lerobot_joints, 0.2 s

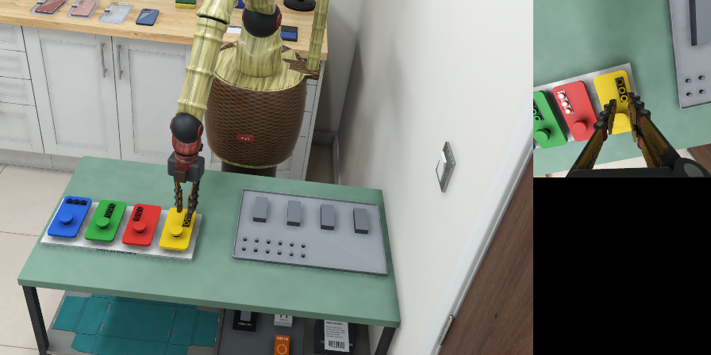R joints 10 30 36 79 0 34 -3, 634 -103 99, 1 0 -100, 12 99 0, 22. Torso joints 300. Base. Camera 1852 208 1220, -78 -6 -62, -14 99 9
{"j1.pos": 9.7, "j2.pos": 30.3, "j3.pos": 35.8, "j4.pos": 79.4, "j5.pos": -0.2, "j6.pos": 33.7, "j7.pos": -2.6, "grip.pos": 17, "t1.pos": 299.7, "forward.pos": 0.0, "left.pos": 0.0, "turn_left.pos": 0.0}

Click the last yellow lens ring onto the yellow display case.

{"j1.pos": 12.3, "j2.pos": 25.8, "j3.pos": 35.0, "j4.pos": 82.1, "j5.pos": -0.2, "j6.pos": 36.4, "j7.pos": -5.3, "grip.pos": 47, "t1.pos": 299.7, "forward.pos": 0.0, "left.pos": 0.0, "turn_left.pos": 0.0}
